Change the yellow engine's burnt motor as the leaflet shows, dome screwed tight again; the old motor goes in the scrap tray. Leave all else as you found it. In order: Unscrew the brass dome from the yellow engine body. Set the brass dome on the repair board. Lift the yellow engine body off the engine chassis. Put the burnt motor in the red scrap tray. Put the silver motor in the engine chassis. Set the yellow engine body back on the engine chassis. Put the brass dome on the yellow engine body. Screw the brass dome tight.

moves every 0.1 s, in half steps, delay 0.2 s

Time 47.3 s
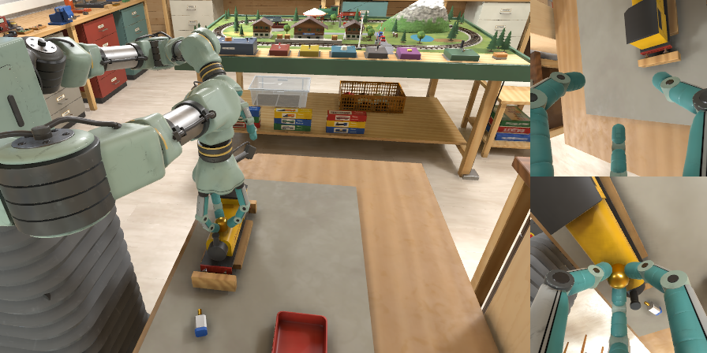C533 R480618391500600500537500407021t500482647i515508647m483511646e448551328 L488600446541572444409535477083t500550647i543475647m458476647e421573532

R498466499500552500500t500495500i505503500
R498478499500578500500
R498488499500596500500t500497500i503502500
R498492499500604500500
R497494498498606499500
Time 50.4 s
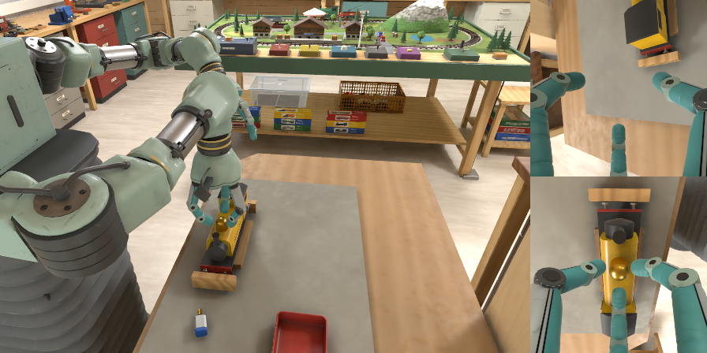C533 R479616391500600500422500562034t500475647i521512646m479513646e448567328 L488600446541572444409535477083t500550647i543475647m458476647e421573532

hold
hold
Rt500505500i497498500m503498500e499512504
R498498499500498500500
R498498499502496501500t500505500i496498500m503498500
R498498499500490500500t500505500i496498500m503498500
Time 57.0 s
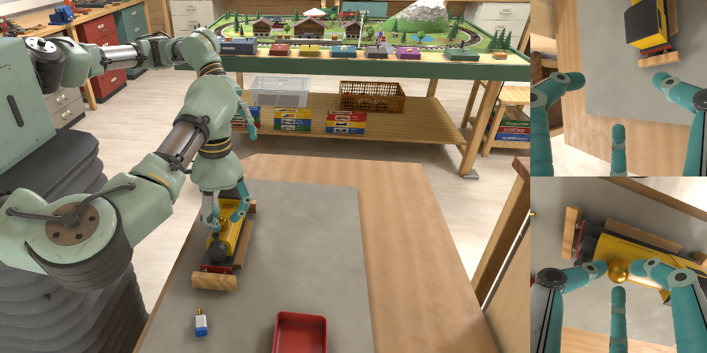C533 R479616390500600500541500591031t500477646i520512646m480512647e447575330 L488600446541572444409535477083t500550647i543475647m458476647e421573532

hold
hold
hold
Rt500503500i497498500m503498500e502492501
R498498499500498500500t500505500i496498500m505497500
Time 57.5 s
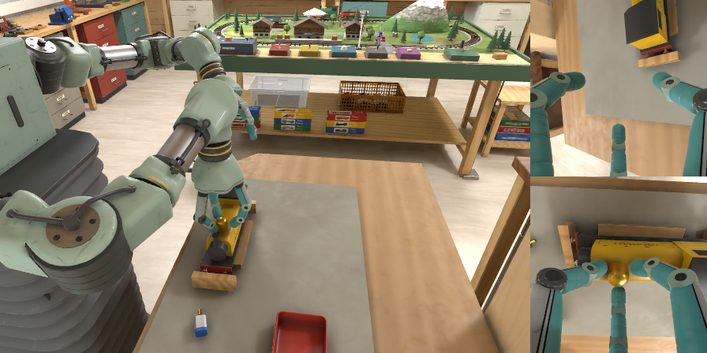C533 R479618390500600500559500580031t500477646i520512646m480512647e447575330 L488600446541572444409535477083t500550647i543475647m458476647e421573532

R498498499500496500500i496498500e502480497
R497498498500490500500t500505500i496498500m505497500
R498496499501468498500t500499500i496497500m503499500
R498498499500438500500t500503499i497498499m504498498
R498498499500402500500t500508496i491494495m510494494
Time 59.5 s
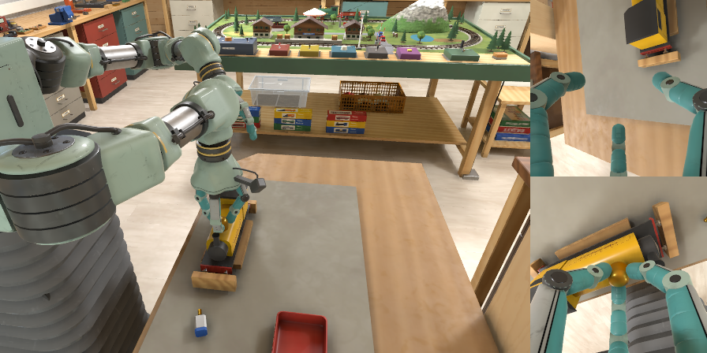C533 R479618390500600500417500445019t500483646i515509646m485509646e448553327 L488600446541572444409535477083t500550647i543475647m458476647e421573532

R498496499500344500500
R498496499500344500500
R498496499502342501500i486489492
R498496499502342501500
R497496500502344501500
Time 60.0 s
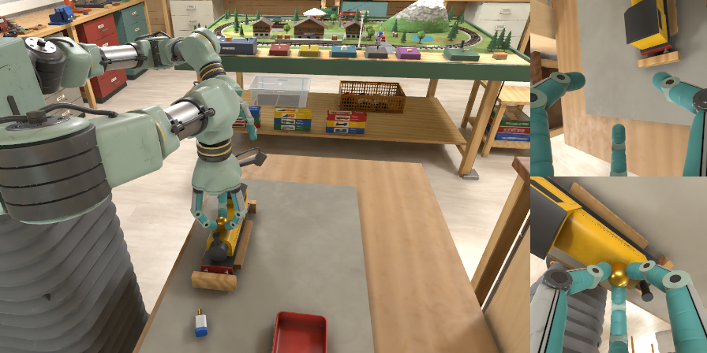C533 R479618390500600499509499400019t500483646i515509646m485509646e448547328 L488600446541572444409535477083t500550647i543475647m458476647e421573532

R497496500501344498500
R497496500501344498500
R497496500500342500500
R497496500500342500500
R496496499500350500500
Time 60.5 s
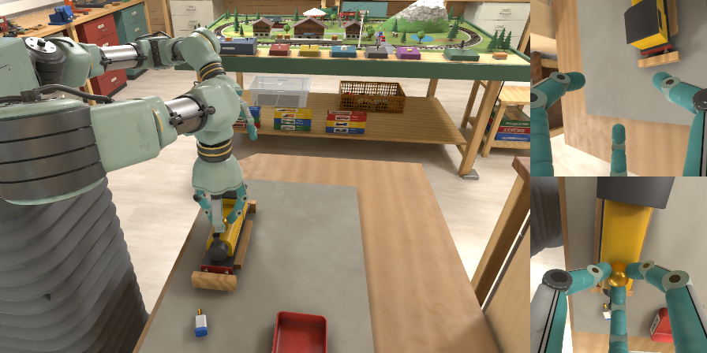C533 R479618390500600500592500460019t500482646i515509646m485508646e447543329 L488600446541572444409535477083t500550647i543475647m458476647e421573532

R496496499500390500500
hold
hold
Ri487489492
hold
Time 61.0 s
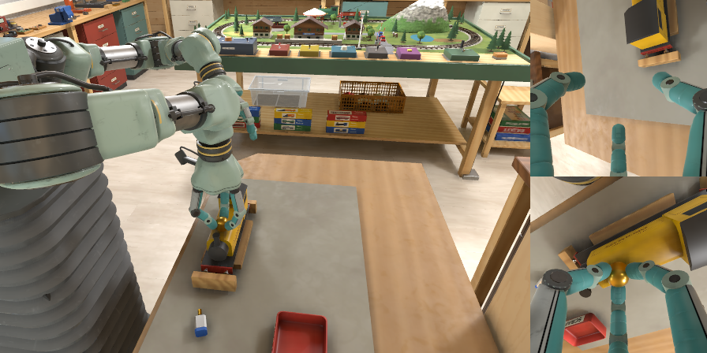C533 R480618390500600500589500545019t500482646i515509646m485508646e447540330 L488600446541572444409535477083t500550647i543475647m458476647e421573532

hold
R496494499500504500500t500506497i493494496m508495496
R496490499500516500500t500501500i499500500m500499500
R496486499500556500500t500499500i501501500m499501500e501508498
R497482498500602500500t500497500i502501500m498501500
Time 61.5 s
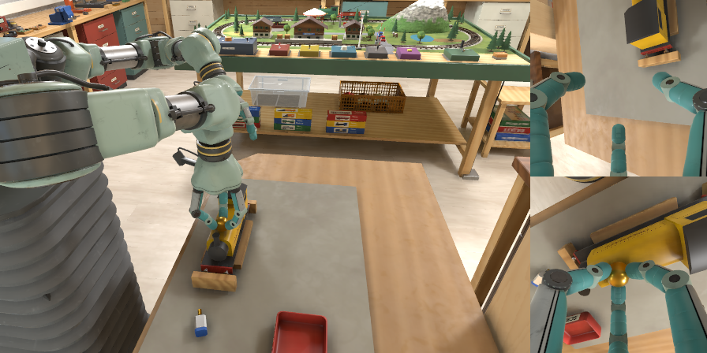C533 R479618390500600500588500548019t500482646i515509646m485508646e447540330 L488600446541572444409535477083t500550647i543475647m458476647e421573532

R497488498500636500500t500496500i503502500m498501499
R500492497500652500500t500498500
R498496499501658498500t500499500i502501500m497501500
R500498497501660498500t500499500i502501500m498501500
R497498498500660500500
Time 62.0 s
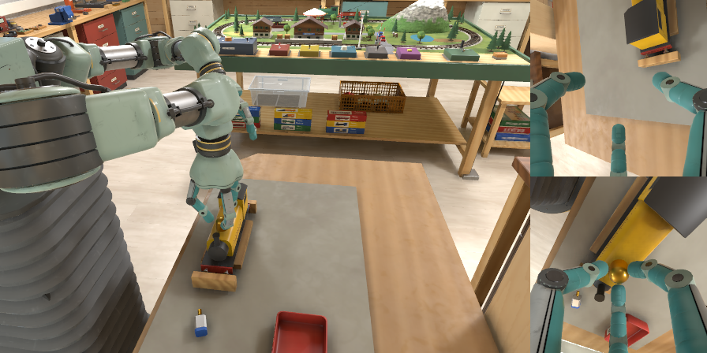C533 R479616390500600500599500486026t500478646i518511646m482510646e447541330 L487600446541572444409535477083t500550647i543475647m458476647e421573532

R497498498500660500500m499501500
R497498498500660500500i501500500e504526498
R497498498500662500500
R498498499500662500500
R498496499500662500500
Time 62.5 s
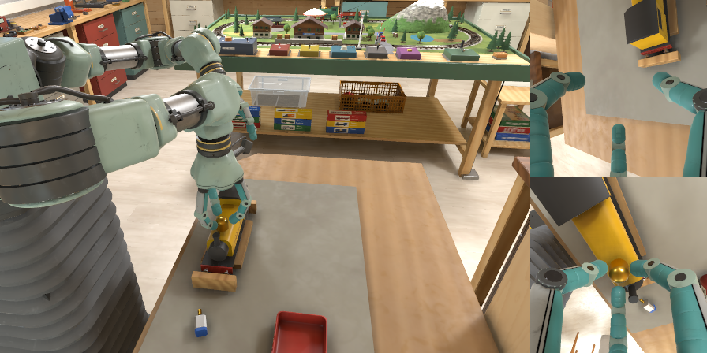C533 R479616390500600500533500406030t500477646i520512646m480511646e447544329 L488600446541572444409535477083t500550647i543475647m458476647e421573532

R497498498500660500500e504534498
R497498498498660499500
R497498498498660499500
R498498499498660499500
R498498499500660500500
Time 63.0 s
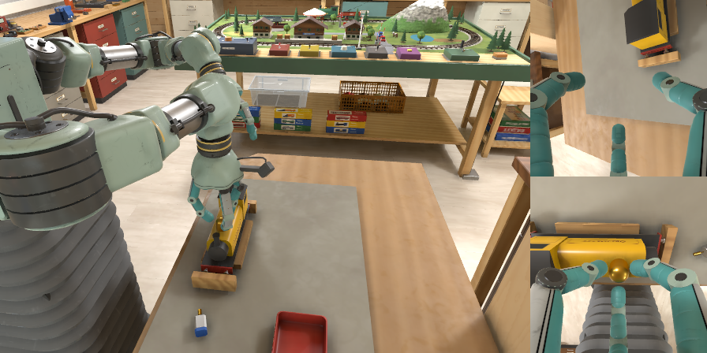C533 R479616390500600500431500428030t500477646i520511646m480511646e448550327 L488600446541572444409535477083t500550647i543475647m458476647e421573532

R498498499500660500500
R497498498500662500500
R496498499500662500500e503540502
R496496499500660500500
R497498500500660500500
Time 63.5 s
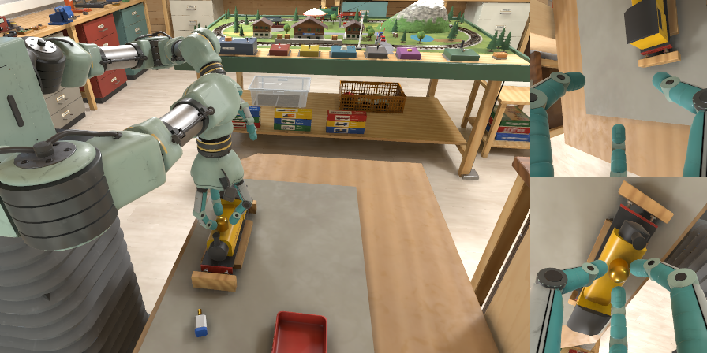C533 R479616390500600500404500529030t500477646i520511646m480511646e448556327 L488600446541572444409535477083t500550647i543475647m458476647e421573532

R498498499500660500500
R498498499498660499500
R497500498500660500500
R497502498500654500500e499548512
R497508498500624500500
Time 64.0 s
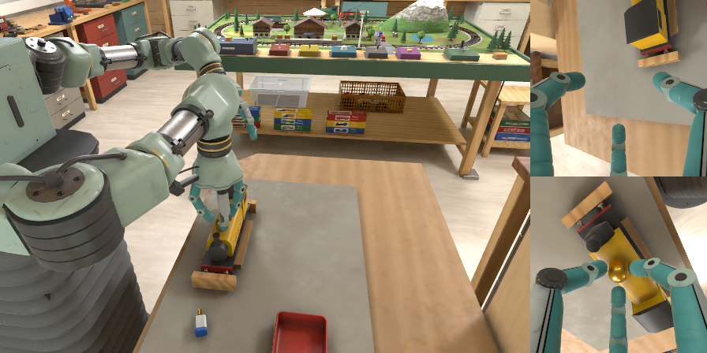C533 R479616390500600500482500598030t500477646i520512646m480511646e448563327 L488600446541572444409535477083t500550647i543475647m458476647e421573532

R498510499500586500500
R498508499500546500500
hold
hold
hold
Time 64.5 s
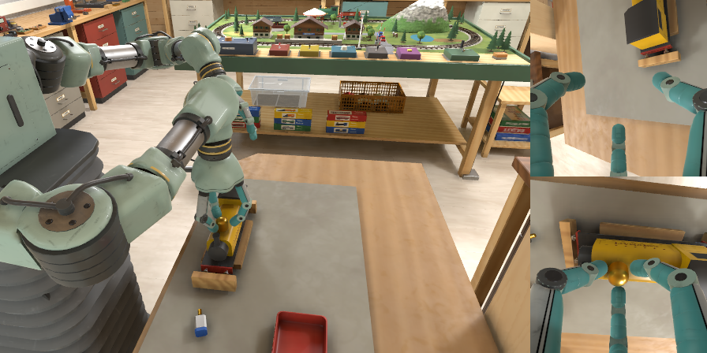C533 R479617390500600500557500582030t500477646i520512646m480511646e448571329 L488600446541572444409535477083t500550647i543475647m458476647e421573532

hold
Rt500503500i497498500m503498500
R497498498500498500500t500504500i496498500m504498500
R497498498500496500500m504498500
R497498498500490500500t500504500i496498500m504498500
R498498499501468498500t500504500i496498500m504498500
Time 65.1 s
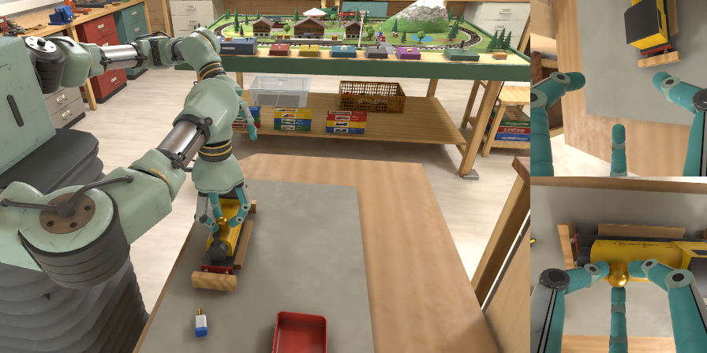C533 R479618390499600500559500581024t500480646i517510646m482510647e448571329 L488600446541572444409535477083t500550647i543475647m458476647e421573532

R498498499501438498500t500499500i500499500m501500500
R498498499501402498500t500504498i494496497m507496497
R498498499500374500500t500510495i489493493m513493492
R497496498500356500500t500514494i485490491m517491490
R497496498500348500500t500511494i487492492m514493492
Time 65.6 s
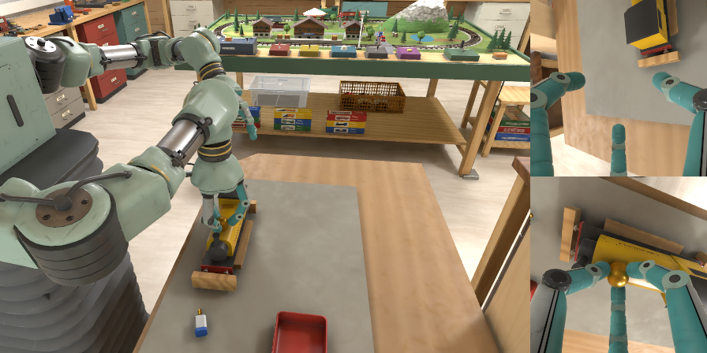C533 R479618390500600500526500596021t500481646i515509646m484509647e448569328 L488600446541572444409535477083t500550647i543475647m458476647e421573532

R497496498500344500500t500512494i486491492m515492492
R498494499500344500500
R498494499500344500500e500466503
R498494499501344498500
R498496499501344498500
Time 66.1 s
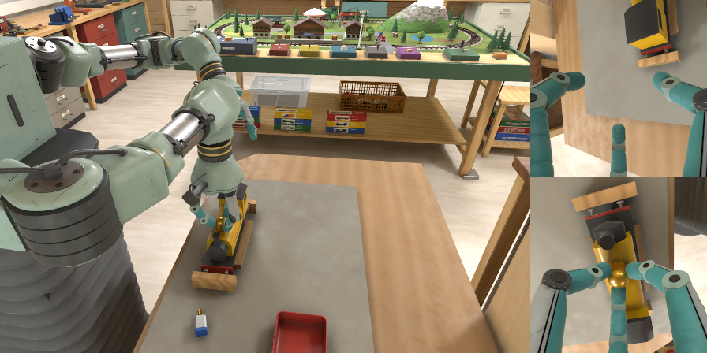C533 R479618390499600500430500572019t500482646i515509646m485508646e448561327 L488600446541572444409535477083t500550647i543475647m458476647e421573532

R498496499501344498500
R498496499500344500500
R497494500500342500500
R497496500500342500500
R497496500500342500500
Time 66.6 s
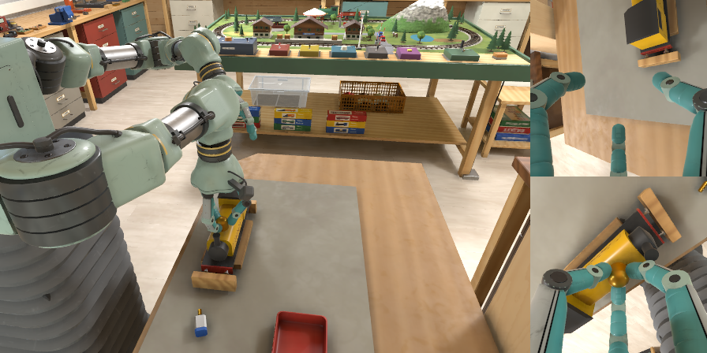C533 R479618390500600500404500474019t500482646i515509646m485508646e448554327 L488600446541572444409535477083t500550647i543475647m458476647e421573532

R496496499500344500500e500480507
R497496498500344500500
R497496498502344501500
R497496500502342501500
R497496500502342501500i486490492
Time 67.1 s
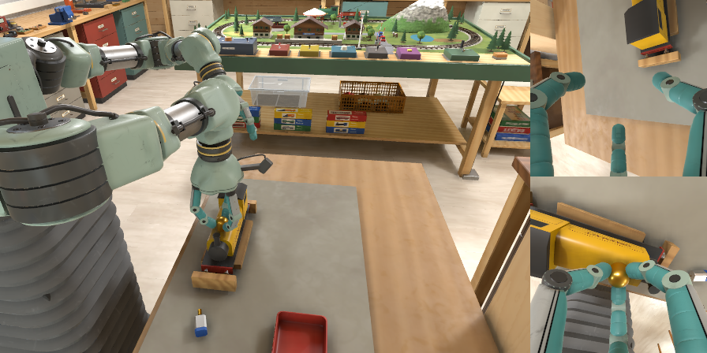C533 R479618390500600499477499403019t500482646i515509646m485509646e448548328 L488600446541572444409535477083t500550647i543475647m458476647e421573532

R496496499500344500500
R496496499501344498500
R496496499500344500500
R496496499500342500500
R497496500500342500500
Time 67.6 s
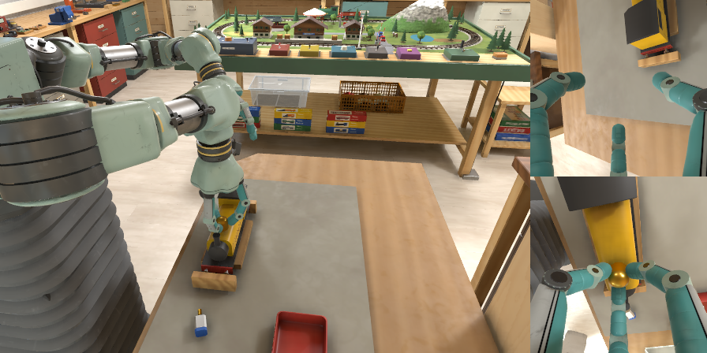C533 R479618390500600500574500433019t500482646i515509646m485509646e447544329 L488600446541572444409535477083t500550647i543475647m458476647e421573532

R496496499500342500500
R496496499500352500500
R496496499500392500500
R498496499500438500500
hold
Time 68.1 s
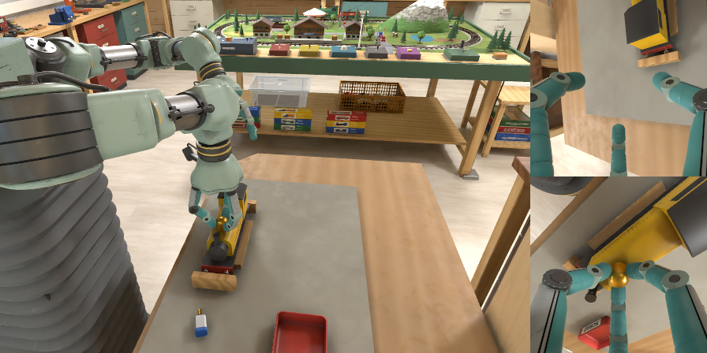C533 R479618390500600500595500531019t500482646i515509646m485509646e447540330 L488600446541572444409535477083t500550647i543475647m458476647e421573532

hold
R497496498500498500500
hold
hold
R496492499500504500500t500506497i493494496m508496496
R496488499500516500500t500499500i499500500m501500500
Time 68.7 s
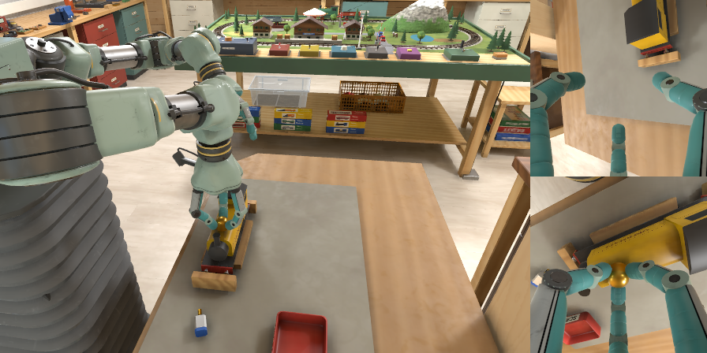C533 R479618390500600500588500548019t500482646i515509646m485508646e447539331 L488600446541572444409535477083t500550647i543475647m458476647e421573532

R496484499500556500500t500499500i501501500m499501500e501508498
R497482498500602500500t500497500i502501500m498501500
R497488498500636500500t500497500i503501500m498501500
R500494497500652500500t500498500m498500500
R498496499500658500500i502501500m498501500
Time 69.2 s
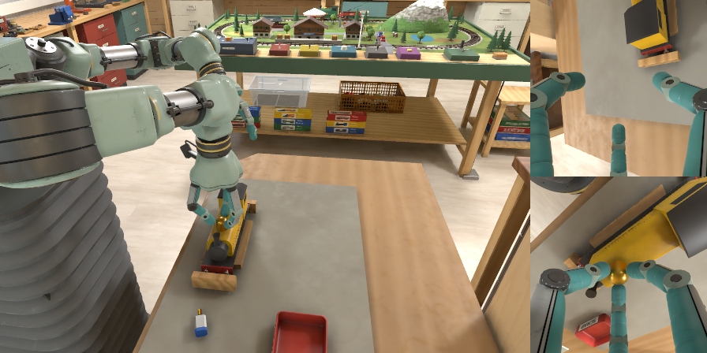C533 R479616390500600500599500517023t500480646i516510646m483510647e447540330 L487600446541572444409535477083t500550647i543475647m458476647e421573532

R498498499500660500500t500499501i502501500
R497498498500660500500i502501500
R497498498501660498500t500499501m499501500
R497496498501660498500t500499500
R497498498500662500500
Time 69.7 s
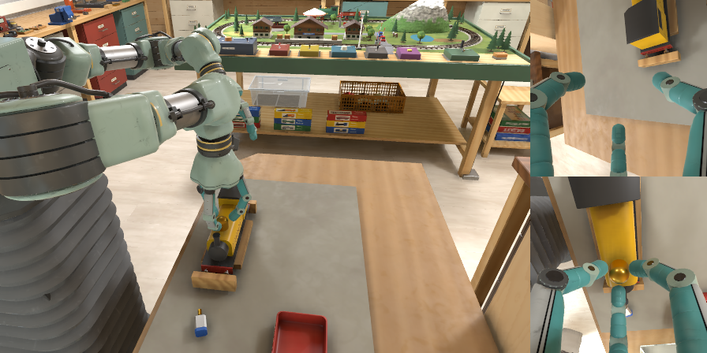C533 R479616390499600500562500421029t500478647i520511646m480511647e447542329 L488600446541572444409535477083t500550647i543475647m458476647e421573532

R498498499500662500500e504530498
R498498499500662500500
R498496499500660500500
R497498498500660500500
R497498498500660500500
